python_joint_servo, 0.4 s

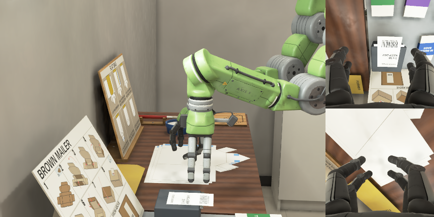R joints -33 -6 32 71 20 -111 -70, 470 -31 78, 23 -19 -95, -70 65 -30, 46, tips 18 -37 147, 18 25 147, -18 25 147, -18 -25 147. L joints 21 -17 41 88 122 146 11, 411 321 150, 0 0 -100, 0 100 0, 126, tips 18 74 147, 18 -74 147, -18 -74 147, -18 74 147. Torso joints 836. Base. Camera 374 1618 617, 10 -97 -24, -100 -10 0
right.servo_j([-0.573, -0.111, 0.557, 1.241, 0.342, -1.940, -1.216])
right.gripper.move(0.046)
right.move_thumb(0.018, -0.037, 0.147)
right.move_index(0.018, 0.025, 0.147)
right.move_middle(-0.018, 0.025, 0.147)
right.move_ring(-0.018, -0.025, 0.147)
left.servo_j([0.358, -0.288, 0.711, 1.529, 2.121, 2.546, 0.189])
left.gripper.move(0.126)
left.move_thumb(0.018, 0.074, 0.147)
left.move_index(0.018, -0.074, 0.147)
left.move_middle(-0.018, -0.074, 0.147)
left.move_ring(-0.018, 0.074, 0.147)
torso.move(0.836)
base.move(0.000, 0.000, 0.000)

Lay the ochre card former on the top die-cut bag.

right.servo_j([-0.677, -0.052, 0.477, 1.230, 0.124, -1.716, -1.439])
right.gripper.move(0.019)
right.move_thumb(0.018, -0.021, 0.145)
right.move_index(0.018, 0.009, 0.143)
right.move_middle(-0.018, 0.009, 0.143)
right.move_ring(-0.018, -0.008, 0.143)
